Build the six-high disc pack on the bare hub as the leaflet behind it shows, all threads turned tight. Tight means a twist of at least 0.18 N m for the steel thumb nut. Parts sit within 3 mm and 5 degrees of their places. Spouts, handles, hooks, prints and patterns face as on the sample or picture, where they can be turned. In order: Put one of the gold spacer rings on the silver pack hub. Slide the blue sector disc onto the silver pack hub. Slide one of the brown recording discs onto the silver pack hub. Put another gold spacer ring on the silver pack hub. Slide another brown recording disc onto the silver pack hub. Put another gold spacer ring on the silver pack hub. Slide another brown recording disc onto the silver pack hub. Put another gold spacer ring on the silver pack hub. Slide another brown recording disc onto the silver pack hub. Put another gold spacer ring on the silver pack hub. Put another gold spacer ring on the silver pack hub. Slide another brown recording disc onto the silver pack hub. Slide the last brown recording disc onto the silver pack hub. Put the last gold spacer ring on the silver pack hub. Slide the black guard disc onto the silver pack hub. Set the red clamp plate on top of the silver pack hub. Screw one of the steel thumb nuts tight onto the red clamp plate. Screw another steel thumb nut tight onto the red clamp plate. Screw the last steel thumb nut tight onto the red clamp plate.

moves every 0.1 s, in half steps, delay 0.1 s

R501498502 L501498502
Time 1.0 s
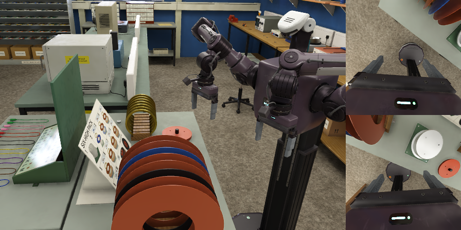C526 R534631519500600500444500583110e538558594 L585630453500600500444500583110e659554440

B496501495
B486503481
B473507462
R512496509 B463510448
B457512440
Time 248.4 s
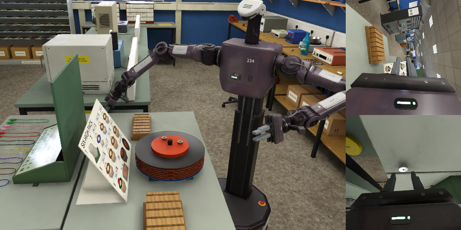C526 R389710680444582489519500402042e489607691 L578637482415507448481404519015e706614547

R504506499
R506516498
R505522496
R505520496
R504510499
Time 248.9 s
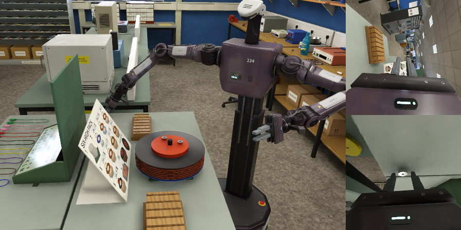C526 R389714680444582489519500402042e488608689 L578637482415507448481404519015e706614547

hold
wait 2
R503498500500500500460
R503498500500500500460
R503498500500500500460
hold
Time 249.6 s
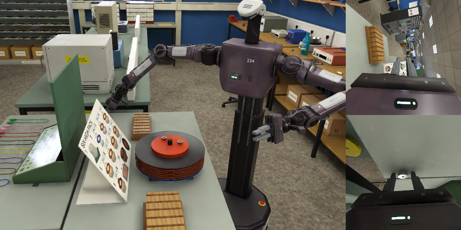C526 R390715680444582489519500402042e487609687 L578637482415507448481404519015e706614547

R503496500500500500460
hold
hold
hold
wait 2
R503488500
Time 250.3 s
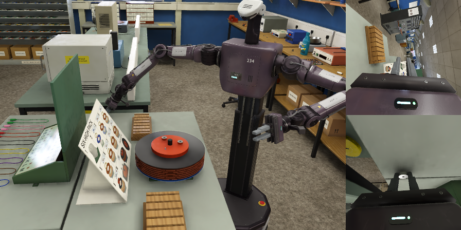C526 R390715680444582489519500402025e487609687 L578637482415507448481404519015e706614547

R504476499
R508466494
R515458484498496501500
R529460466500490500500
R542462446500488500500e527484540 Le499506498
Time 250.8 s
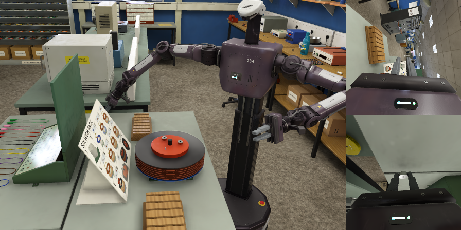C526 R393707676444582487523500403025e493605697 L578637482415507448481404519015e706614547

R552464432500484500500e526486535
R558468424500482500500
R562470416497480500500
R565472417499480498500
R567472416500480500500
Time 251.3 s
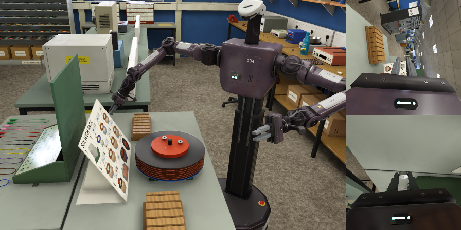C526 R407699657447582479537500407025e499603705 L579637482415507448481404519015e706614547

R566474414500480500500
R566474414500478500500
R567474413500478500500e501502502
R569474414500478500500e498504497
R566474414499478498500e491508494
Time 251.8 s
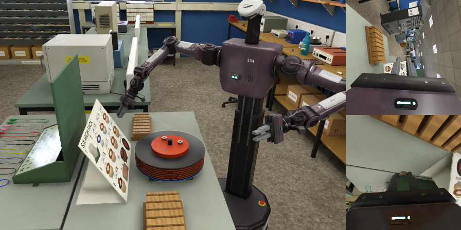C526 R425692632452582469555500417025e501601707 L578637482415507448481404519015e706614547

R567476416499478498500
R567474413500478500500
R569474414500478500500
R567474416500478500500
R569476414500478500500
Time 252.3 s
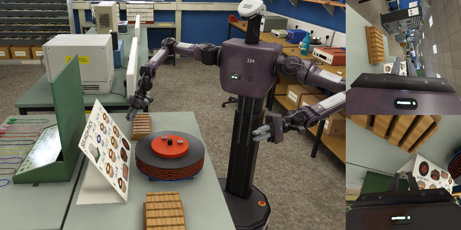C526 R443686609460582459571500430025e498602704 L579637482415507448481404519015e706614547

R569476414499478498500
R567476416499478498500
R567474416500478500500
R569474414498478501500
R567474416498478501500
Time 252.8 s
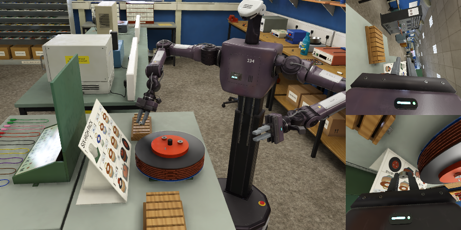C526 R463678582470582451586500448025e488604690 L579637482415507448481404519015e706614547

R568476417500478500500
R569476414500480500500e468496419
R567476416499480498500
R565476417500480500500
R565482420500480500500
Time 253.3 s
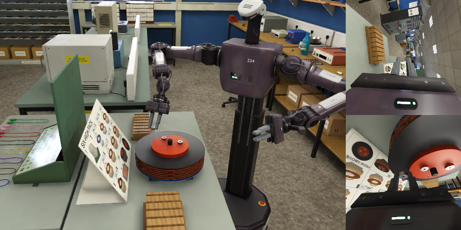C526 R480673561480582446594500465025e482603674 L579637482415507448481404519015e706614547

R562484422498482501500
R553490434500484500500
R543494443500486500500e496494434
R530498460
R518502477497496500500
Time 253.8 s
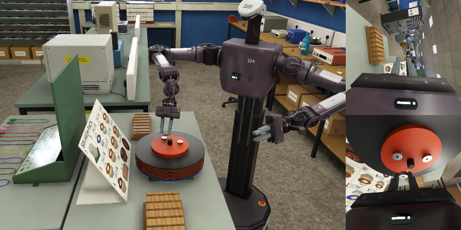C526 R495670541488582444598500479025e480602650 L579637482415507448481404518015e707614547

R508506487500496500500
R504506492500498500500
R501504494
R499504496
R499502498
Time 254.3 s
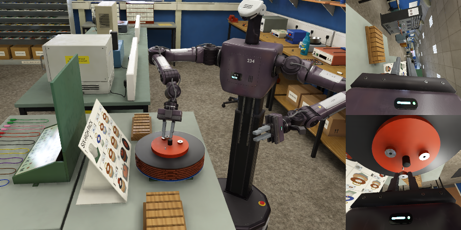C526 R496672538489582444598500481025e480603648 L579637482415507448481404519015e707614547

hold
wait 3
R500498503
R498498504
hold
hold
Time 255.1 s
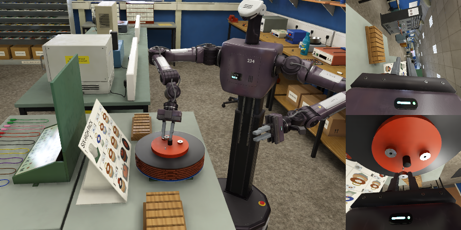C526 R496672537489582444598500481025e480603647 L579637482415507448481404519015e707614547

hold
hold
R501500502
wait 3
R498500494
R498504484
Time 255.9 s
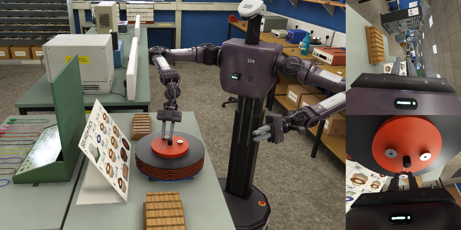C526 R496673537489582444598500481025e480603647 L579637482415507448481404519015e707614547

R497510475
R495518474
R496522481
R499520488
R499514496
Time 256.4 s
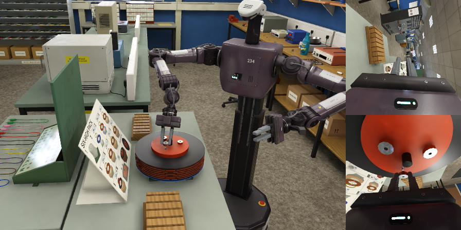C526 R495677531489582444598500481025e481605641 L579637482415507448481404518015e707614547

R500510500
R500508503
R500506503
hold
hold
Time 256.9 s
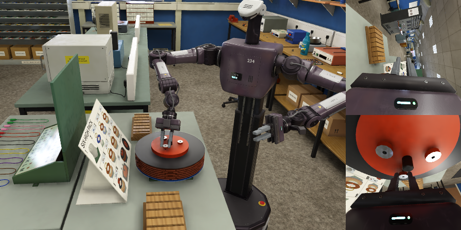C526 R494680530489582444598500481025e482607640 L579637482415507448481404519015e707614547

hold
R501498502500500500512
hold
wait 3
R500498503
R500498503503500500500
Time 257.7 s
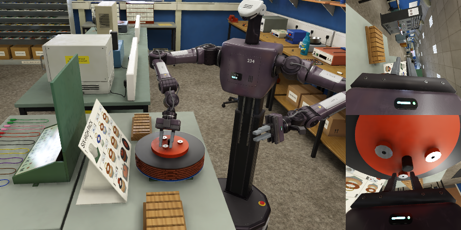C526 R495680530489582444598500481037e482607640 L579637482415507448481404519015e707614547

R501500504513500498500
R501502504524500495500
R501502504531500495500
R501500504532500493500
R502500506531500495500
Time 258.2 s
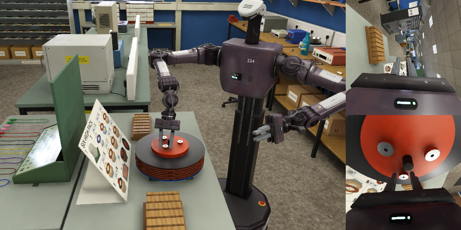C526 R494681531492590457598500481037e484604632 L579637482415507448481404519015e707614547

R502500506531500495500
R502502506532500493500e540472426
R502502506532500493500
R499500506531500495500e558476420
R501500504528500494500
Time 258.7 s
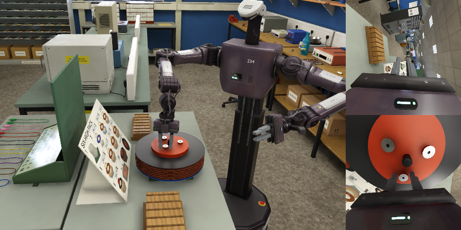C526 R495682531498599487598500481037e493599613 L579637482415507448481404519015e707614547

R500496503516500498500e546490448
hold
hold
hold
hold
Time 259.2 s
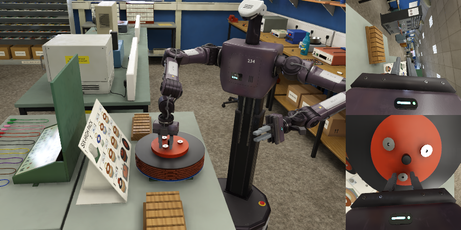C526 R495681531500600500598500481037e501596604 L579637482415507448481404519015e707614547

hold
hold
R501502504
hold
hold
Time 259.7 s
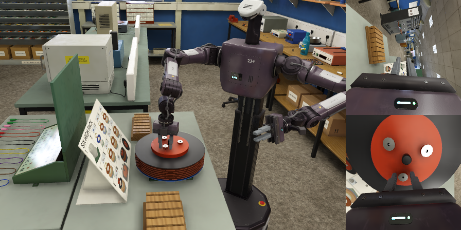C526 R495682531500600500598500481037e501596604 L579637482415507448481404518015e707614547

hold
hold
R500498503500494500495
R500496503500484500500e512490489
R501498504500454500500e514474489
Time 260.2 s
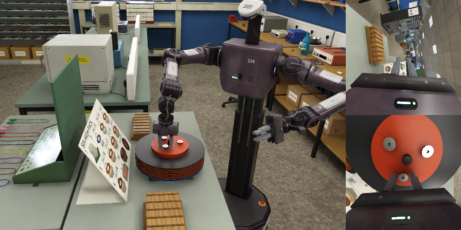C526 R495682531500600500599500485037e501596604 L579637482415507448481404519015e707614547

R501498504500426500500
R501498504500414500500
R500498503500412500500
R500500503499412498500
R500498503499414498500
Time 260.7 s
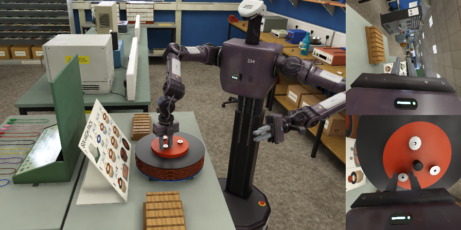C526 R495682531500600500580500561032e504588603 L579637482415507448481404519015e707614547

R499498506500414500500
R499498506500412500500e510492493
R501500504500412500500
R500500503500418500500
R501498504500450500500
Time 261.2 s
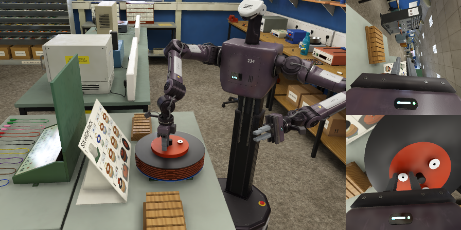C526 R495682531500600500517500599032e505585602 L579637482415507448481404519015e707614547

R501498504500484500500
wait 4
R498498504
hold
hold
R501498504
hold
R500498503499500498468
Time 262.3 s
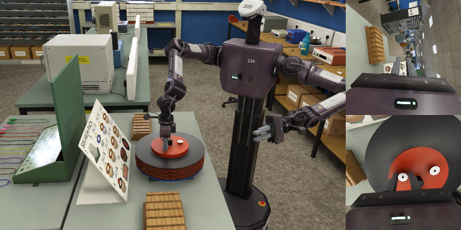C526 R495682531500600501503499600032e506583602 L579637482415507448481404519015e707614547

R500498503499504498500
R498500504500510500500
R498500504500520500500
R500498503498536501500
R499498506500566500500
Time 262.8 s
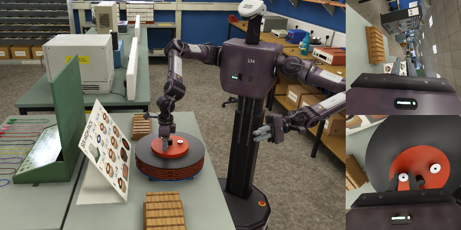C526 R495682531500600500514500599025e505584602 L579637482415507448481404518015e707614547

R499498506500592500500
R499498506500602500500
R501498504500604500500
R501498504500606500500
R499498506500606500500
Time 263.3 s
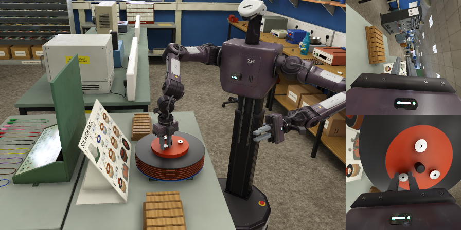C526 R495682531500600500586500551024e503590603 L579637482415507448481404519015e707614547

R499498506500606500500e502512496
R499498506500606500500e507504492
R499498506500606500500e507502492
R499498506500606500500e507502492
R499498506500606500500e507502492
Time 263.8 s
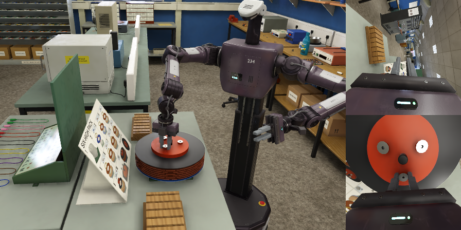C526 R495682531500600500584500445024e502592603 L579637482415507448481404519015e707614547

R499498506500606500500e507502492
R499498506500606500500e507502492
R499498506500606500500e507502492
R499498506500606500500
R499498506500606500500e509506488
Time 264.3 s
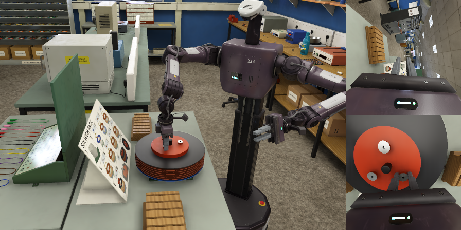C526 R495682531500600500498500400024e502593604 L579637482415507448481404518015e707614547

R499498506500606500500e508498491
R499498506500606500500e507504492
R499498506500606500500e507504492
R499498506500606500500e507504492
R499498506500606500500e507502492
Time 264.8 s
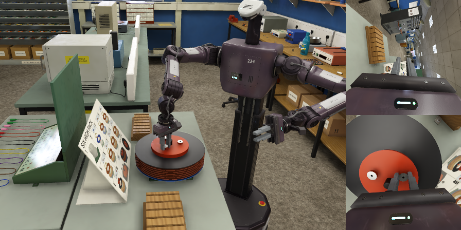C526 R495682531500600500419500441024e502592604 L579637482415507448481404518015e707614547

R499498506500606500500e507502492
R499498506500606500500e505506494
R499498506500606500500e507506492
R499498506500606500500e507504492
R499500506500606500500e505506494
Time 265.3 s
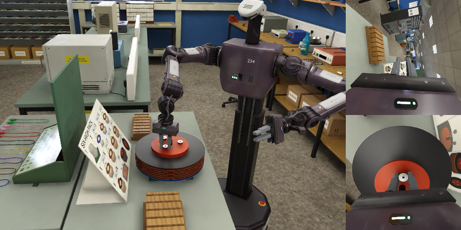C526 R495682531500600500407500537024e502593603 L579637482415507448481404518015e707614547

R499500506500606500500
R499500506500598500500
R499500506500560500500
R499498506500520500500
R499498506500504500500
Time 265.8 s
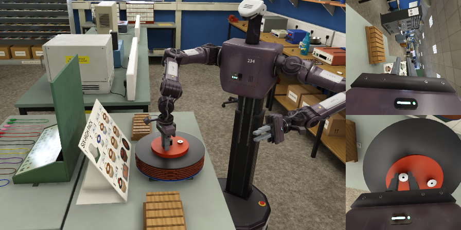C526 R495682531500600500459500591024e501596603 L579637482415507448481404519015e707614547

hold
R499498506500498500510
R499498506500492500507
R499498506500482500500
R499498506500448500500
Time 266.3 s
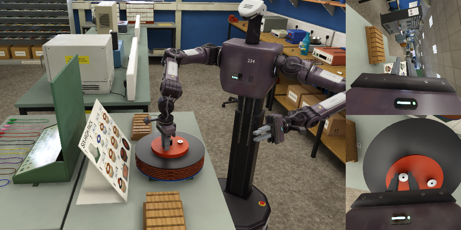C526 R494682531500600500457500590027e501596603 L579637482415507448481404518015e707614547

R502498503500414500500e511482492
R502498503500400500500
R501498502500398500500
R500498503500398500500e514482489
R501498504500398500500
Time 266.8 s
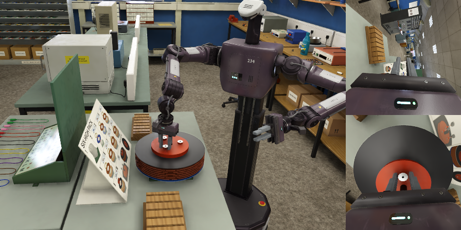C526 R494682531500600500404500529031e502591603 L579637482415507448481404519015e707614547

R501498504499398498500
R501500504499398498500
R498498504500398500500e508496494
R501498504500398500500e507504492
R501500504500398500500e505506494
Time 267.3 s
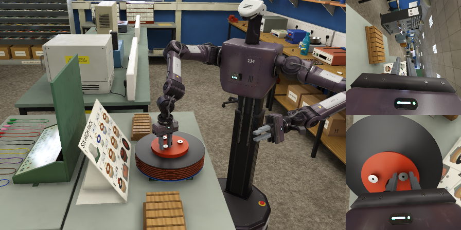C526 R494682531500600500423500437031e504586603 L579637482415507448481404519015e707614547

R500500503500398500500e504508495
R500498503500398500500e504508495
R499500506500398500500
R501500504500398500500e505500496
R500498503498398501500e500508497
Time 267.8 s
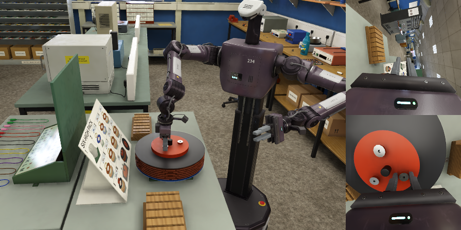C526 R494682532500600501509501400031e504586602 L579637482415507448481404519015e707614547

R500498503500400500500e502510496
R499500506500398500500e505504494
R500498503499398498500e505504494
R500498503500398500500e505506494
R501500504500398500500
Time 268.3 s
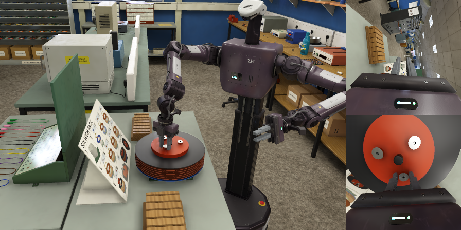C526 R494682531500600500587500451031e504587603 L579637482415507448481404518015e707614547

R501500504500398500500e505504494
R500496503500398500500e502510496
R500498503500398500500e504508495
R499500506500398500500e505504494
R501500504500398500500e505502494
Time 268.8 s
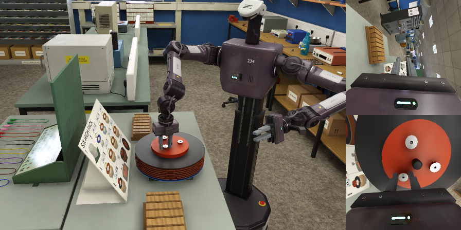C526 R495682531499600500589500545031e504587603 L579637482415507448481404519015e707614547

R501498504500398500500e504506495
R501498504500398500500
R498500504502398499500
R500498503500406500500
R500498503499442498500
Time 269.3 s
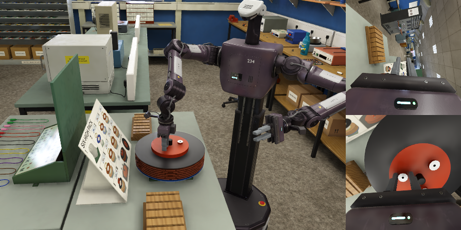C526 R494682531500600500513500599031e505585602 L579637482415507448481404519015e707614547

R501498504499480498500
hold
hold
R498498504500506500469
R500498503500510500500
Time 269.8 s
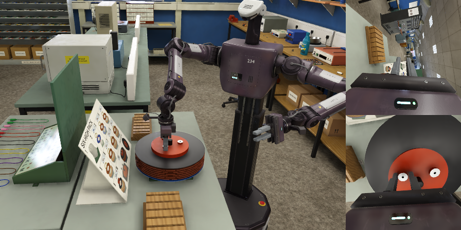C526 R495682531500600500496500600031e506583602 L579637482415507448481404519015e707614547

R500500503500520500500
R500500503500536500500
R500498503500566500500
R498498504500594500500
R499498506500604500500
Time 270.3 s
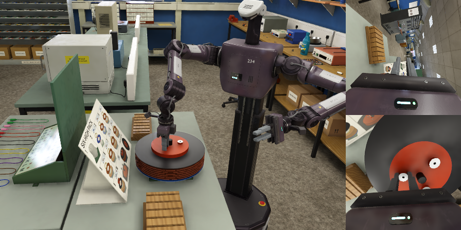C526 R495682531500600500537500593023e505585602 L579637482415507448481404518015e707614547

R499498506500606500500
R499498506500606500500
R499498506500606500500
R499498506500608500500e504516492
R499498506500608500500e507502492
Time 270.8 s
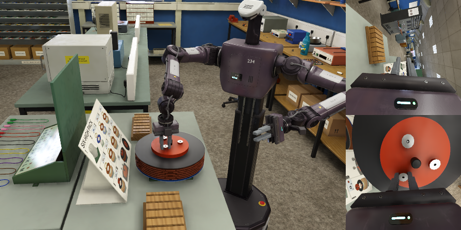C526 R495682531500600500598500518023e502592603 L579637482415507448481404518015e707614547

R499498506500606500500
R499498506500606500500e507504492
R499498506500606500500
R499498506500606500500e507502492
R499498506500608500500e508498491
